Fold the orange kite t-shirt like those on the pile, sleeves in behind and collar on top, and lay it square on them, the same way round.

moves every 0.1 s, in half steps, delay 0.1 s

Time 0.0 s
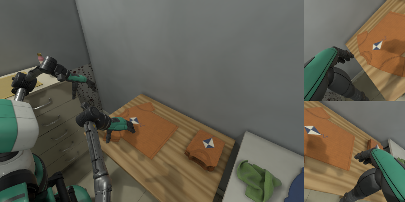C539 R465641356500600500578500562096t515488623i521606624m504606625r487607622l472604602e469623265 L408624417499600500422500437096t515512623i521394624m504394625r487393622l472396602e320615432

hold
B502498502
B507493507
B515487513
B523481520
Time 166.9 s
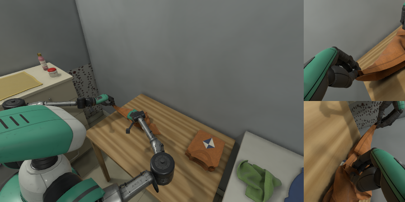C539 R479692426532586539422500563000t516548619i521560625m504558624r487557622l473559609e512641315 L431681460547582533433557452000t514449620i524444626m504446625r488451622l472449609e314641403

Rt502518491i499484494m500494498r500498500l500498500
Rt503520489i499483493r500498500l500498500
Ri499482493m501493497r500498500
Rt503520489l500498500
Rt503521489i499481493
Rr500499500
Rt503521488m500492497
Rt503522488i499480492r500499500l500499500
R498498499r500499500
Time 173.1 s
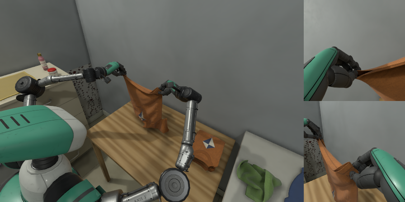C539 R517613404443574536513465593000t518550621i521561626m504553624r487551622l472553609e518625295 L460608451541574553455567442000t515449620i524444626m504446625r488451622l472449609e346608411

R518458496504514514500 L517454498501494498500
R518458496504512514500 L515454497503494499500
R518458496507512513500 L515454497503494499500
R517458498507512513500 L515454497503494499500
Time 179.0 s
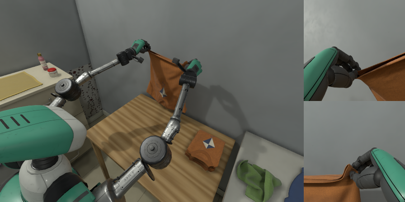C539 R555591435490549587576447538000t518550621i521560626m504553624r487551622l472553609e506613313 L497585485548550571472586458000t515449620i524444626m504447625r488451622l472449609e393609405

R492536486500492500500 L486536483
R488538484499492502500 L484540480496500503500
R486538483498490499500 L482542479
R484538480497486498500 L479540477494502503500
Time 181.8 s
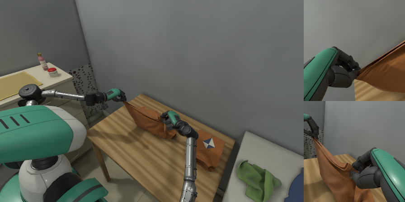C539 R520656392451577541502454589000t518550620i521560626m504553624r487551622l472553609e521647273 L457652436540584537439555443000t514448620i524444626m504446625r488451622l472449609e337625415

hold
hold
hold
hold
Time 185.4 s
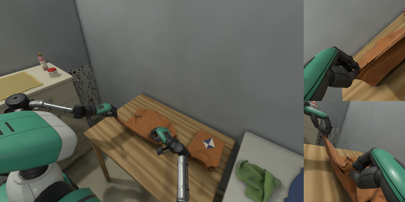C539 R506673374456582536478451585000t518550620i521560626m504554624r487551622l472553609e515652258 L443671417538589526427546450000t514448620i524444626m504446625r488451622l472449609e322633404

R479536477502486488500 L478536474497512505500
R479534477503486490500e497500485 L479538477497512505500
R480532478504488493500 L479536477497512505500e477510487
R480530478505488496500 L480534478498514503500e476510485
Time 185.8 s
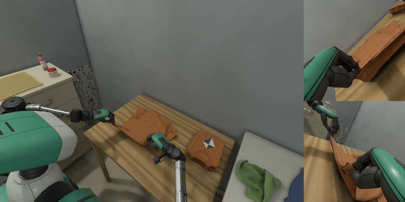C539 R501681369460585534466451581000t518550620i521560626m504554624r487551622l472553609e514653254 L438680412536591521421542456000t514448620i524444626m504446625r488451622l472449609e317637402

R480530478505488496500 L480532478498514503500
R480530478503488495500 L480534478498514503500
R482530479503488495500 L480532478498514503500
R484530480505488496500 L481530480498514503500
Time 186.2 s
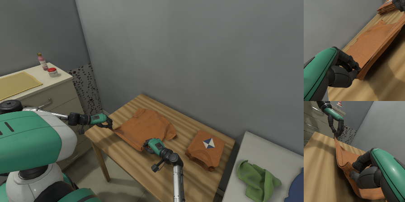C539 R497687365460585533457451576000t517550620i521560626m504554624r487551622l472553609e513654251 L434687407536592516416539463000t514448620i524444626m504446625r488451622l472449609e312640398

R482528479505488496500 L481528480498514503500
R484526480504488493500 L483526481498514503500
R484524480504488493500 L484526480498514503500
R486524481503488495500 L485526482498516503500
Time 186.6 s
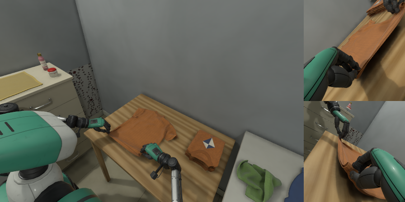C539 R493694360461586533448450569000t517550620i521560626m504554624r487551622l472553609e512656248 L430694402534593511411536473000t514448620i524444626m504446625r488451622l472449609e308643394

R487520482503488495500 L486522483500514504500
R492512489 L491512491501508503500
R497504496
hold
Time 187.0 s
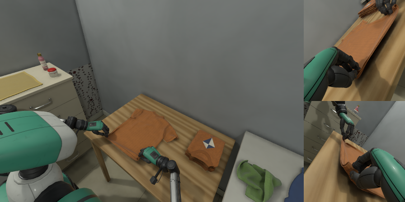C539 R491697357461586532443450566000t517550620i521560626m504554624r487551622l472553609e511656248 L428697399533594508408534479000t514448620i524444626m504446625r488451622l472449609e306644393

L500500500
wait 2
L498500499
Lt504486492i496517493m501506496r500498500l500498500
L496498500t502501500i497507497m501501499r500494500l499494500
Lt501513504i497501499m500498500r500492500l500493500
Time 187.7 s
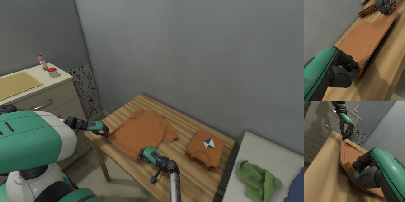C539 R491697357461586532443450566000t517550620i521560626m504554624r487551622l472553609e512656248 L428697399533594508408534479000t514448620i525444626m504446625r488450622l472449609e306644393

L497496501t501519505i497497499m500495500r500492500l500494500
L497496501t501519505i497500499m500497500r500496500l501496500
L497496501t501516502i497495499m500494500r500495500l500494500
L497494501t500505500i499497500m500497500r500497500
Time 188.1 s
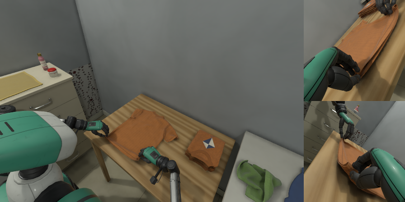C539 R491697357461586532443450566000t517550620i521560626m504554624r487551622l472553609e512656248 L427697400533594508408534479009t515466624i521442625m504441625r488441621l473441609e305644392

L497492501t500503500i500495500m500495500r500495500l500494500
L496490503r500496500l500496500
L495488504t500503500i501495500m500495500r500495500l500495500
L497486505t500502500m500497500l500497500
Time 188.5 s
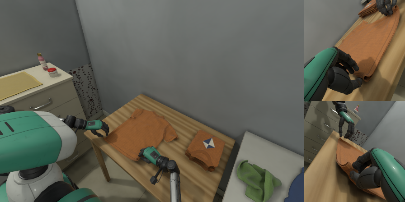C539 R491697357461586532443450566000t517550620i521560626m504554624r487551622l472553609e512656248 L426695400533594508408534479020t515471624i521437625m504436625r488436621l472434609e304645391

L498490503t500504500i500495500m500496500r500495500l500495500
Lr500497500
hold
hold
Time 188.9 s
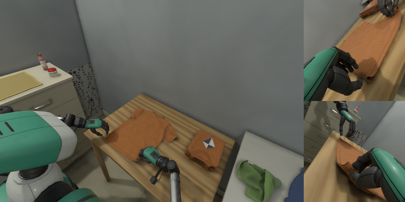C539 R491697357461586532443450566000t517550620i521560626m504554624r487551622l472553609e512656248 L426693401533594508408534479027t515474624i521432625m504432625r488431621l472429609e304645390

hold
hold
hold
L501500498
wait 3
L510486506498504503500t500501500m500499500r500499500
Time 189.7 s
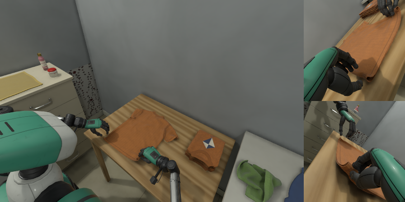C539 R491697357461586532443450566000t517550620i521560626m504554624r487551622l472553609e512656248 L426694401533594508408534479029t515475624i521431625m504431625r488431621l472428609e304644391

L522470514498506508500t500502500i500499500m500498500r500498500l500499500
L531464519499506511500
L533468518497506510500i500498500l500498500
L535470519498506508500t500501500m500499500r500499500
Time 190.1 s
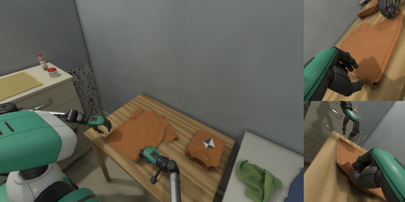C539 R491697357461587532443450566000t517550620i521560626m504554624r487551622l472553609e512656248 L431688403528596505406529482032t515477624i521430625m504430625r488429621l472428609e311640397

L536472518498506508500t500501500m500499500r500499500
L540476515499506506500
L543478513500506504500t500501500i500499500m500499500r500499500l500499500e551466528
L549480507500506504500t500501500e557464525
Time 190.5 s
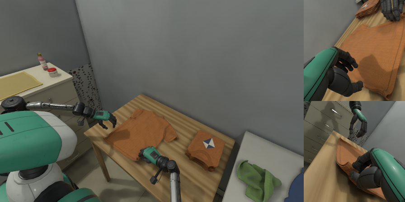C539 R491697357461587532443450566000t517550620i521560626m504554624r487551622l472553609e512656248 L438683407523597503404524485033t515477624i521429625m504429625r488428622l472426609e318636402

L556480502500506504500t500502500i500499500m500499500r500499500l500499500e564470524
L563484494500506504500t500501500e571474525
L568486492500506504500t500501500i500499500m500499500r500499500l500499500e577472522
L572488490501506503500
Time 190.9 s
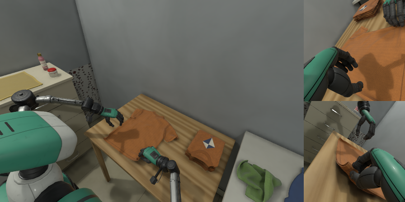C539 R491697357461587532443450566000t517550620i521560626m504554624r487551622l472553609e512656248 L449680407520598501402520490036t515479624i521428625m504428625r488427622l472425609e332629408

L570490486501506503500
R498500499 L544494490
hold
hold
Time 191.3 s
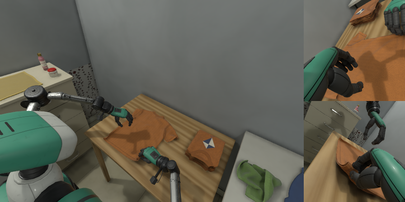C539 R491697357461586532443450566000t517550620i521560626m504554624r487551622l472553609e512656248 L463678405517599501402517494037t515479624i521427625m504427625r488427622l472425609e347625411

hold
L500500500
hold
hold
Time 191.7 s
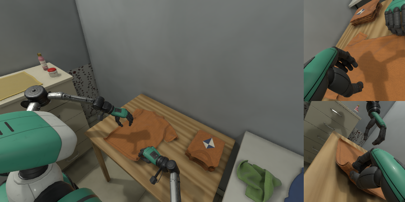C539 R491697357461587532443450566000t517550620i521560626m504554624r487551622l472553609e511656248 L463677406518598501402518494037t515479624i521427625m504427625r488427622l472425609e347625411

R497500498 B501499500
R490500497 B503498500
R487500495 B506496499
R485500494 B508495499
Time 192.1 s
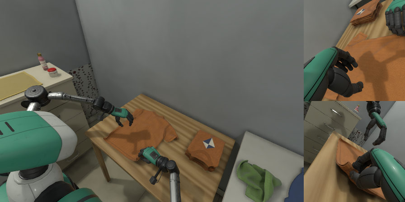C539 R491697357461586532443450566000t517550620i521560626m504554624r487551622l472553609e513656247 L464677406518598501402518494037t515479624i521427625m504427625r488427622l472425609e348625411

R481500494 B509494499
R474500493 B511494499
R469498490500498500500 B512493499
R471500491 B513492499
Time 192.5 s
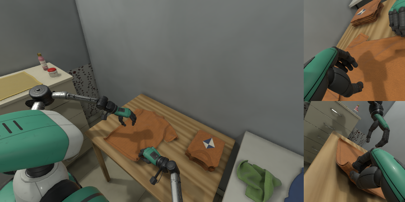C539 R491697357461586532443450566000t517550620i521560626m504554624r487551622l472553609e517655247 L469677407518598501402518494037t515479624i521427625m504427625r488427622l472425609e353625413

R471500491 B513491499
R469500490 B513492499
R468500491 B513492499
R470500492 B512492499
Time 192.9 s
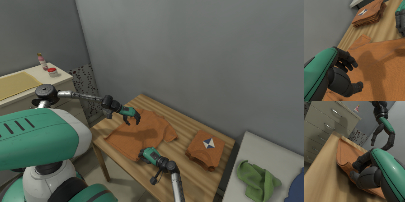C539 R491697357461586532443450566000t517550620i521560626m504554624r487551622l472553609e521654246 L475678409518598501402518494037t515479624i521427625m504427625r488427622l472425609e359625415

R474498493 B511493499
R477498492 B510494499
R479498493 B509494499
R484500496 B507495499
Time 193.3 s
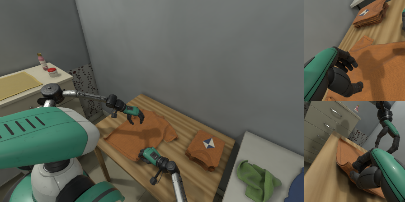C539 R491697357461586532443450566000t517550620i521560626m504554624r487551622l472553609e527653246 L481678411518598501402518495037t515479624i521427625m504427625r488427622l472425609e366625417

R489500496 B505497499
hold
hold
hold
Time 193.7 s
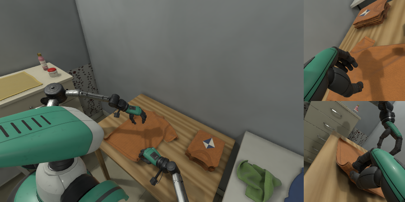C539 R491697356461586532444450566000t517550620i521560626m504554624r487551622l472553609e528653246 L484678411518598501402518495037t515479624i521427625m504427625r488427622l472425609e367625418

hold
hold
hold
L524500493
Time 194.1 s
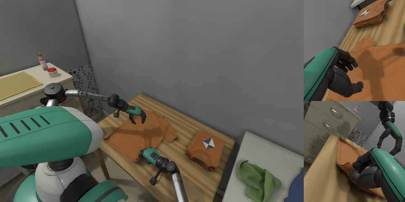C539 R491697356461586532444450566000t517550620i521560626m504554624r487551622l472553609e528653246 L483678411518598501402518495037t515479624i521427625m504427625r488427622l472425609e367625418

L550500489501502503500
L562500487500502504500
L562502487500502504500
L558502486
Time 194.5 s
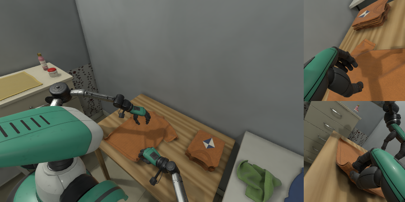C539 R491697356461586532444450566000t517550620i521560626m504554624r487551622l472553609e528653246 L493678409515599500401515496037t515479624i521427625m504427625r488427622l472425609e380624418

L555500487502502501500e562492491
L555502487501502503500e564492488
L557504488
L555504487499500502500
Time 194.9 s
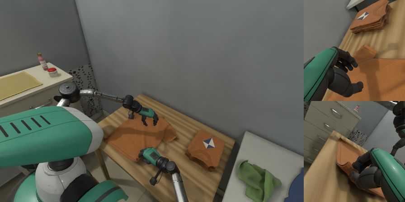C539 R491697356461586532444450566000t517550620i521560626m504554624r487551622l472553609e528653246 L506679406513599500401513497037t515479624i521427625m504427625r488427622l472425609e393623416

L552504488501500503500
L550504489501502503500
L550504489501502503500
L549506490
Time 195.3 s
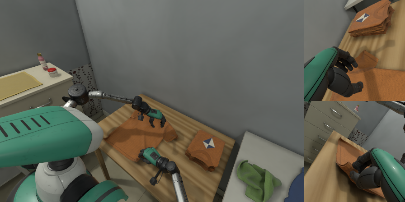C539 R491697356461586532444450566000t517550620i521560626m504554624r487551622l472553609e528653246 L517680404510599500401510498037t515479624i521427625m504427625r488427622l472425609e405625413

L549508490e549506477
L549510490500502500500
L546510491501502503500
L546514491
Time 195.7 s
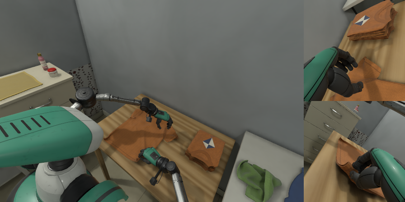C539 R491697356461586532444450566000t517550620i521560626m504554624r487551622l472553609e528653246 L527682402509600500400509499037t515479624i521427625m504427625r488427622l472425609e416628408

L546514491500502500500
L544516490499502502500
L543516492
L543518492502500501500
